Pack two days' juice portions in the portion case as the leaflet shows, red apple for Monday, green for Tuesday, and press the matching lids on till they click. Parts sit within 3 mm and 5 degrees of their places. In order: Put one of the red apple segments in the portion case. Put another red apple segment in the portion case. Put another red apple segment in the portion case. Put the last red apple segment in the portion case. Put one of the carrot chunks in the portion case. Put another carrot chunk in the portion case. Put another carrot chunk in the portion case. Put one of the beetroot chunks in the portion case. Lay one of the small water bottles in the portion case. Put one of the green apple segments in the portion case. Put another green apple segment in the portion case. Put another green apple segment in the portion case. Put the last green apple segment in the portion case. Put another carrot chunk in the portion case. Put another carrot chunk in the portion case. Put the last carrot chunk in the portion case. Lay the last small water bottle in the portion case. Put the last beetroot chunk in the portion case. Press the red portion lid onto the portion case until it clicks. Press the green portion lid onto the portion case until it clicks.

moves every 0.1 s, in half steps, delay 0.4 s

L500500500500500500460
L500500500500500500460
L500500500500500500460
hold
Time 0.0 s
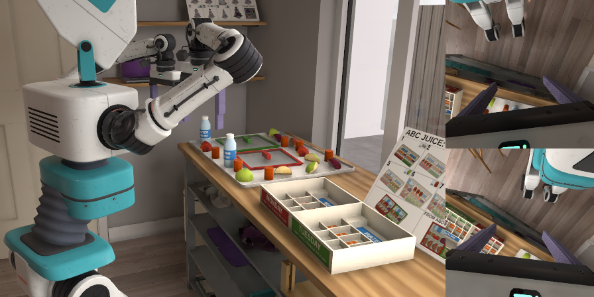C516 R485573564500600500428500569128e508519494 L450586636500600500428500569128e382537661

L500500500500500500469
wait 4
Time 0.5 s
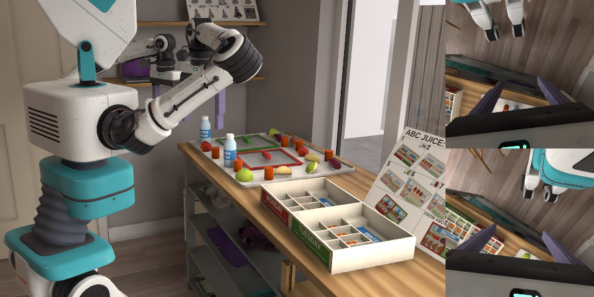C516 R485573564500600500428500569128e508519494 L450586636500600500428500569097e382537661

hold
B501500501
B507500505
B518500513
B531501523
B542501531
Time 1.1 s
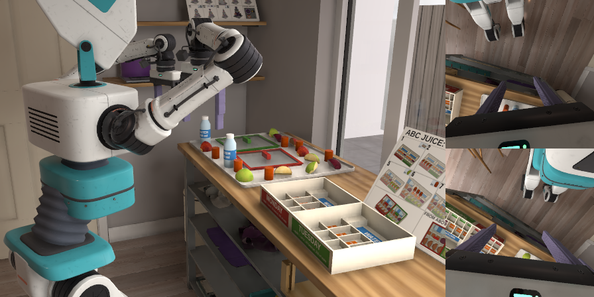C516 R485573564500600500428500569128e508519494 L450586636500600500428500569077e382537661

L499502504 B550502537
R501500502 B556502542
B560502545
B563503547
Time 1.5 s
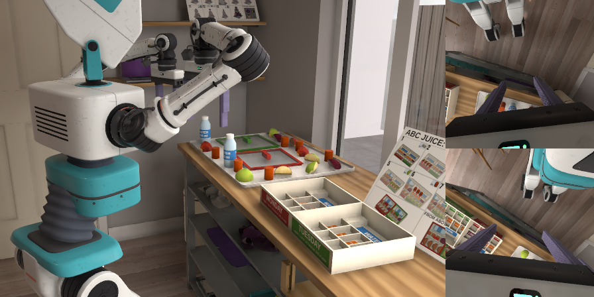C516 R489573572500600500425500566128e515519503 L451586643500600500425500566077e382537666

B562503547
B559503544
B553502540
B546501535
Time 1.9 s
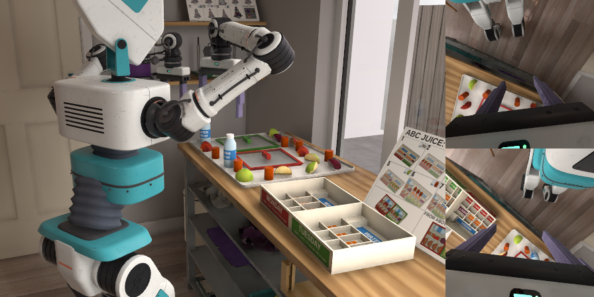C516 R500573603500600500417500556128e535519538 L454586668500600500417500556077e382537682

B537501528
B526501519
B514500510
L501498496 B504500501
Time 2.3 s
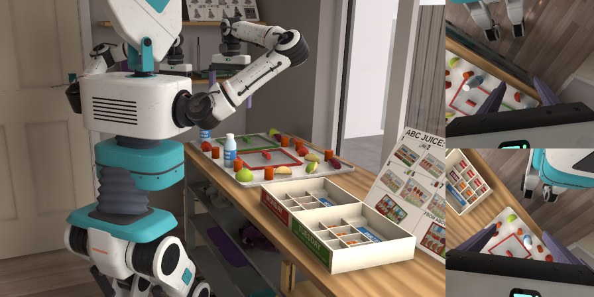C516 R507573638500600500410500544128e551519577 L452586696500600500410500545077e379537699

B499500490
B498500478
R502500499 B500500466
L503500501 B501500455
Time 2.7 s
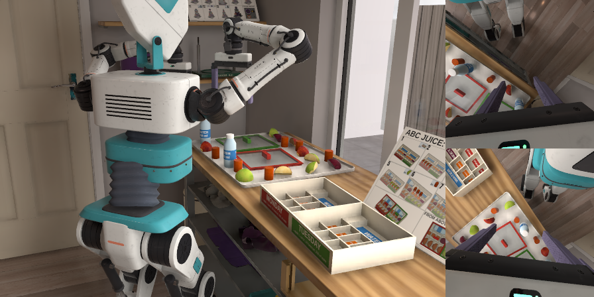C516 R509573654500600499408500538128e556519597 L451587709500600499408500539077e378537707

B501500445
L502500499 B500500437
R499500498 B500500431
B500500428
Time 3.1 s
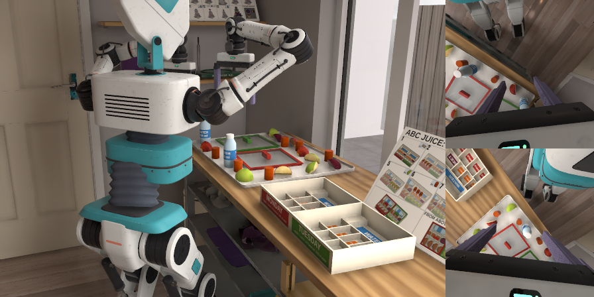C516 R512573648500600500410500544128e556519588 L457586707500600500410500544077e384537710

B500500426
B500500425
B500500427
B500500431
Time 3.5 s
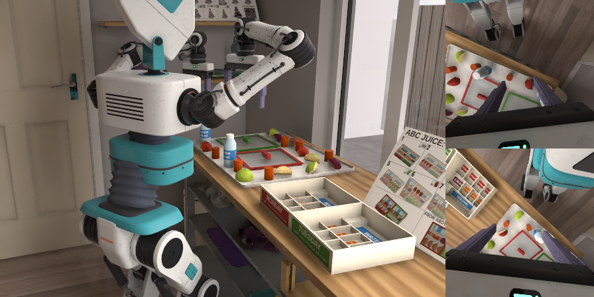C516 R520573632500600500420500560128e552519565 L478586700500600500420500561077e407537717

R500500500 L500500500 B500500438
B500500446
B500500455
B500500465
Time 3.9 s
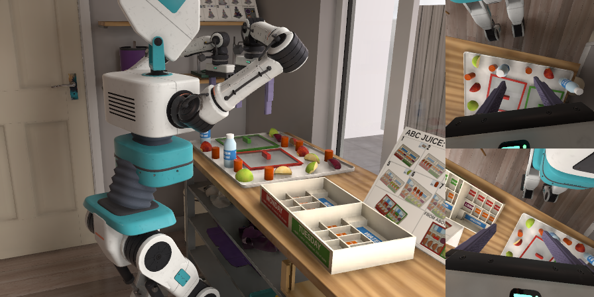C516 R525573614500600500434500575128e541519539 L497586689500600500434500575077e434537720

L498500501 B500500477
B500500489
R499500503 L499500503
hold
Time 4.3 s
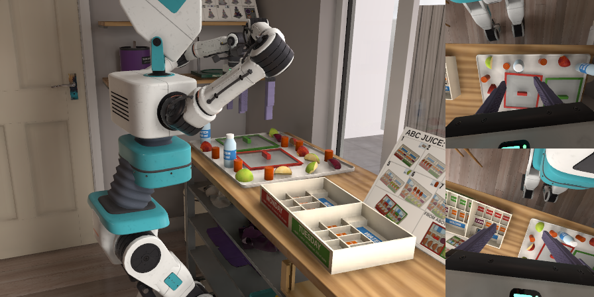C516 R526573595500600500450500587128e529519521 L514586674500600500451500587077e455537718

R501500502
hold
L500500500
hold
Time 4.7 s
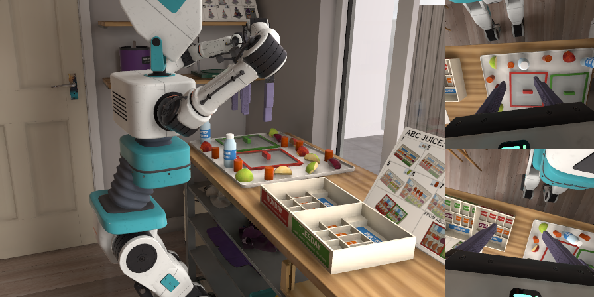C516 R526573591500600500454500589128e525519517 L517586671500600500455500589077e460537717

hold
L497500503500496500500
L495500510500490500500
L485504524500476500500
L475508538500458500500
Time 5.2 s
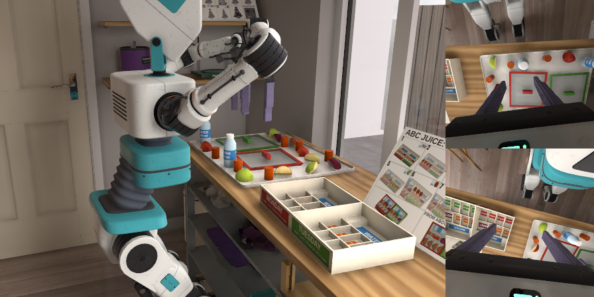C516 R526573592500600500454500589128e525519518 L517586671500600500454500589077e460537717

L466514554500442500500
L459518565500432500500
L456520570500428500500
L456522570500426500500e432510530
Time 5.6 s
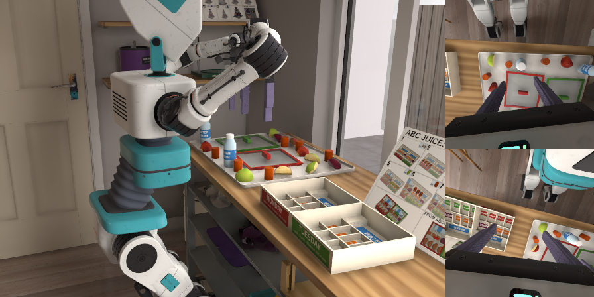C516 R526573592500600500454500589128e525519518 L514587675500600500442500582077e458537719

L458526567501426502500e433510525
L456528568501426502500
L456528570500426500500
L456530570500426500500
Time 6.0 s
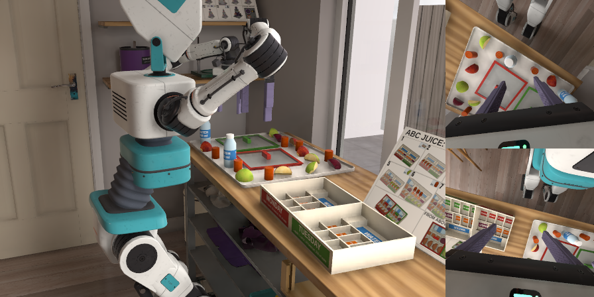C516 R526573592500600500454500589128e525519518 L505591689500600500409501542077e445540727

L456530570501426502500
L456532570501426502500
L458536567500426500500
L459538565502430499500e444520502
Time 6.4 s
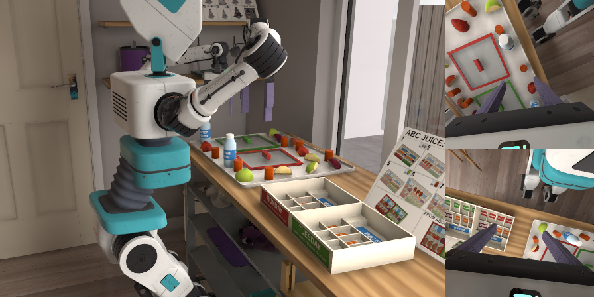C516 R526573592500600500454500589128e525519518 L496597705501600500401500485077e429544733

L464542555503442501500
L473546543500456500500
L484560527500472500500
L494570513500486500500
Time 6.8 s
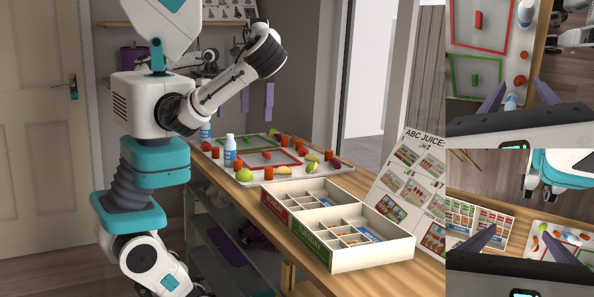C516 R526573592500600500454500589128e525519518 L486605720500600499425500434077e415550735

L499572503
L500564500
L500542500
L500520500
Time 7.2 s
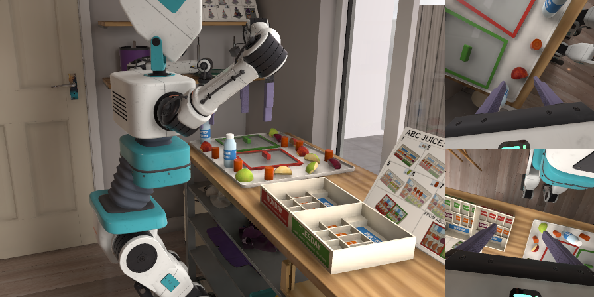C516 R526573592500600500454500589128e525519518 L481617728500600499448500415077e407555735

L499508498
hold
hold
hold
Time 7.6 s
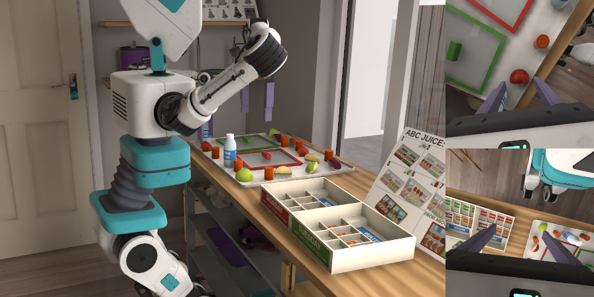C516 R526573592500600500454500589128e525519518 L481628729500600499448499414077e406559735

L501508504502500499500
L499518504
L499528503
L498534501501500502500
L500532500
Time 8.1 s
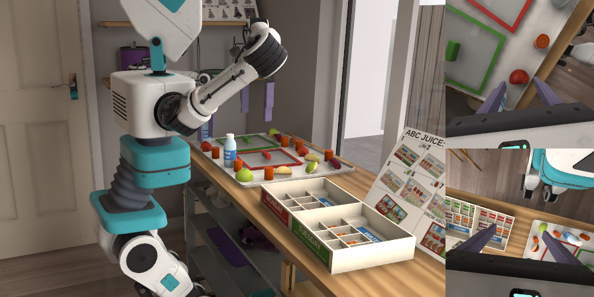C516 R526573592500600500454500589128e525519518 L481629728500600499448500415077e406559735

L500528500
L500518500
L500510500
hold
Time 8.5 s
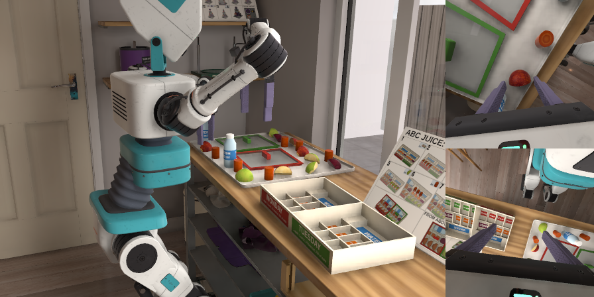C516 R526573592500600500454500589128e525519518 L481635729500600500448500415077e407560736

hold
hold
L500500500500500500487
hold
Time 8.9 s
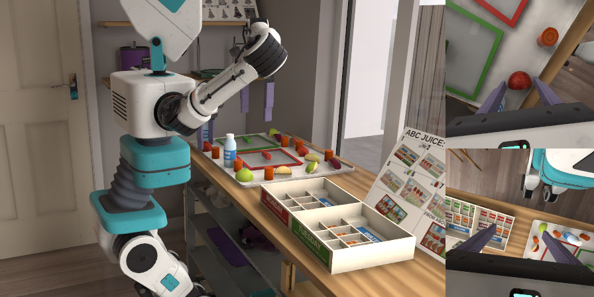C516 R526573592500600500454500589128e525519518 L481640729499600501448500415077e407561736

hold
hold
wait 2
L500494500
L500484500
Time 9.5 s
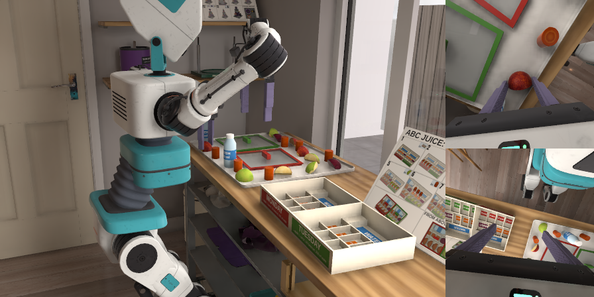C516 R526573592500600500454500589128e525519518 L481640729499600501448500414067e407561736

L500462500
L500442500e493482498
L500432500e493478498
L500436500
L500456500
L500476500
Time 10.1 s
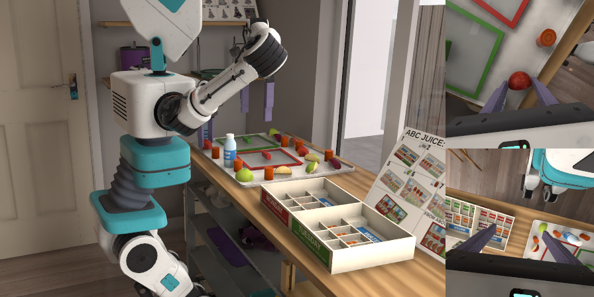C516 R526573592500600500454500589128e525519518 L481636729500600501448500415067e407560736

hold
L500498500
hold
hold
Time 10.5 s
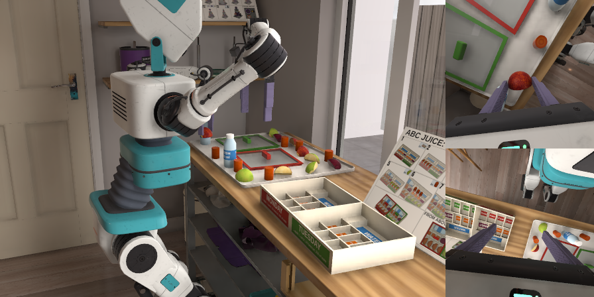C516 R526573592500600500454500589128e525519518 L481623729500600501448500414067e406557735

B500500498
B500500493
B500500484
B500500475
L502500499 B500500467
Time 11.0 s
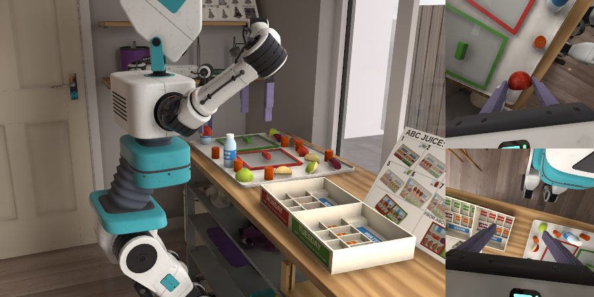C516 R526573592500600500454500589128e525519518 L481621729499600501448500415067e406556735

B500500460
R499500498 B501500453
L502498499 B501500446
B500500440
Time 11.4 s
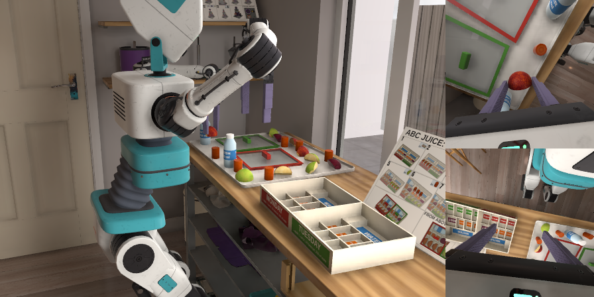C516 R525573586500600500460500591128e521519514 L488621726499600501443500418067e413556736

B500500435
L500500500499502498500 B500500431
L500500500 B500500427
B501500423
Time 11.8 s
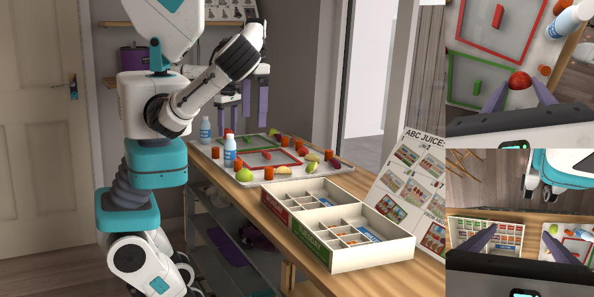C516 R523573572500600500474500597128e508519502 L508621716499600501431500427067e433556738

R499500498 B501500421
B500500420
B500500420
B501500420
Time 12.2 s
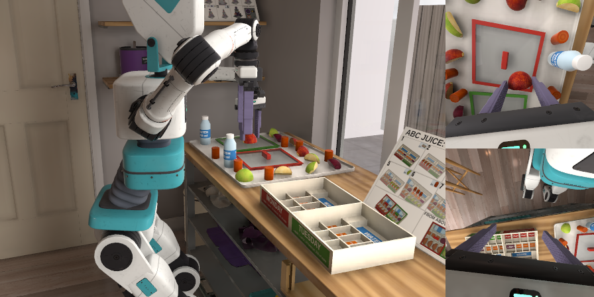C516 R514573553500600500496500600128e486519488 L531621697500600500417500445067e462557735

B501500421
B500500424
B500500427
B500500431
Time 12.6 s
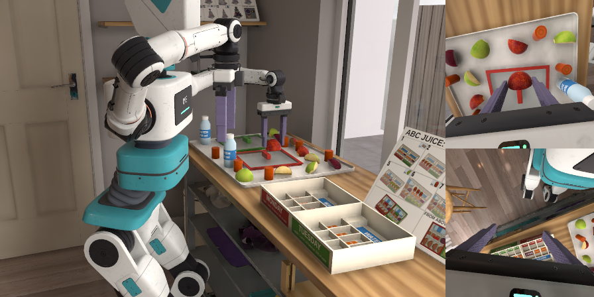C516 R500573535500600500521500598128e457519478 L553621670500600500405500467067e495556724

B501500436
B501500442
B500500447
B500500454
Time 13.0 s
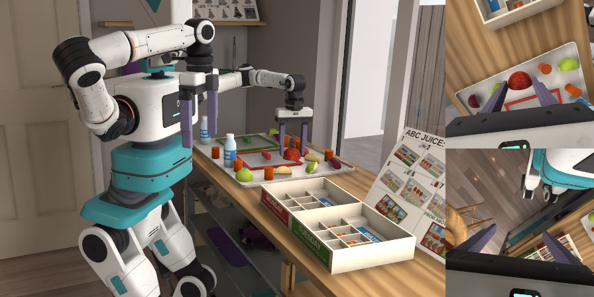C516 R484573521500600500543500590128e428519476 L566621640500600500400500490067e523556706

B500500461
R503500501 B500500469
L501500502 B500500477
B500500485
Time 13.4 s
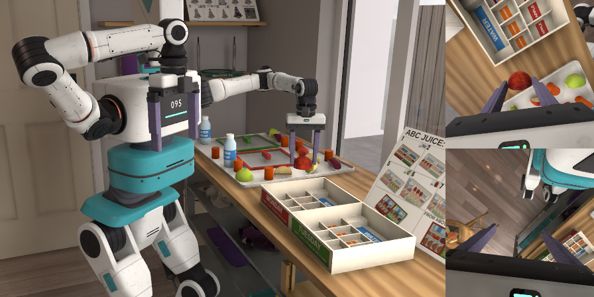C516 R469573513500600500558500581128e405519480 L571621616500600500400500508067e541556687

L499500503500498500500
hold
hold
hold
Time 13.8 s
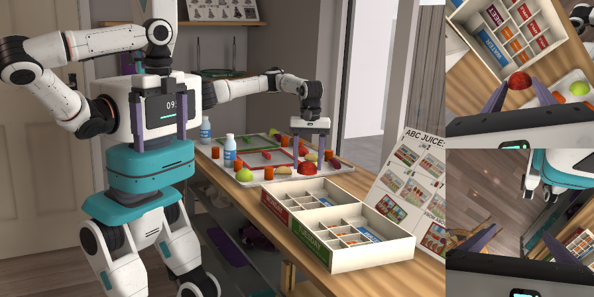C516 R462573510500600500565500576128e394519483 L572621604500600500401500517067e549557676

hold
L499496498500504500500
L497494497500510500500
L491494492500526500500
L485494486500544500500
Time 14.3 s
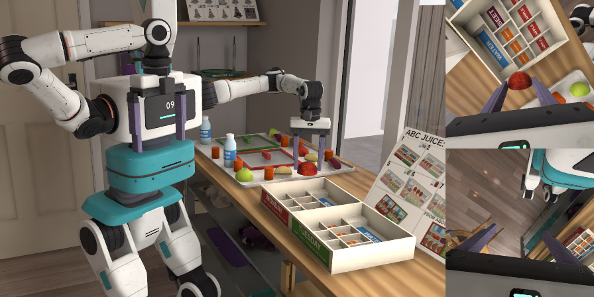C516 R461573510500600500565500576128e393519484 L572621604500600500401500516067e550557675

L481496481500560500500
L478496478500570500500
L475498477500576500500
L473498477500578500500
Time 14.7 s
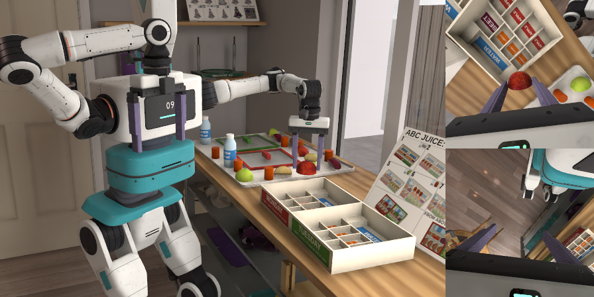C516 R461573510500600500565500576128e393519484 L571620603500600500404500526067e550556675

L475498477501576502500e507492485
L474498475501576502500e508488480
L474498475500576500500e508492480
L475500477500578500500e508496480
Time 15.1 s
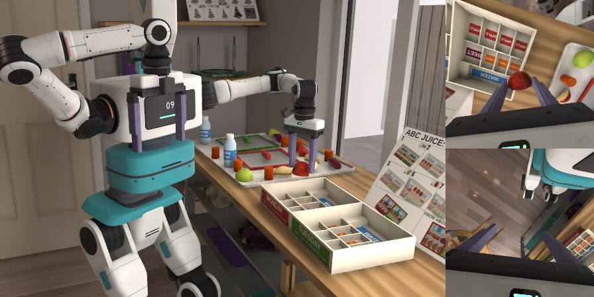C516 R461573510500600500565500576128e393519484 L566620598501600500435501576067e552556672

L475500477500578500500e508496480
L475500477500576500500e508498480
L475500477500576500500e507494478
L475502477501578502500
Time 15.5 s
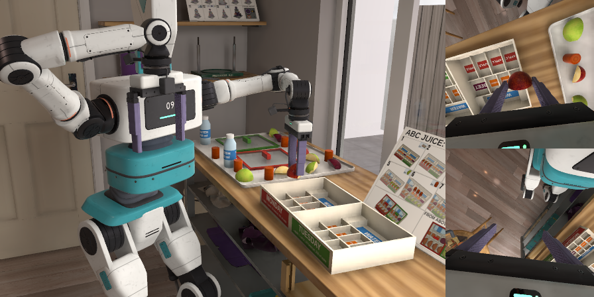C516 R461573510500600500566500576128e393519484 L560619592500600500488500599067e554554668

L475502477500578500500
L473504477500576500500
L476508479500570500500
L481510481500560500500
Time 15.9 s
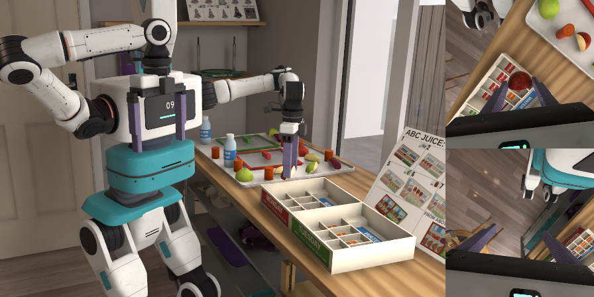C516 R461573510500600500565500576128e393519484 L554619587500600500546500589067e555553663

L487512487500542500500
L491512492500526500500
L497510497
L499506498500504500500
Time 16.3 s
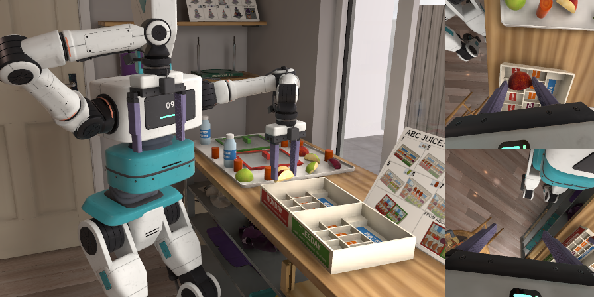C516 R461573510500600500565500576128e393519484 L549621582500600500586500550067e557554657

L500502500
hold
hold
L499512503
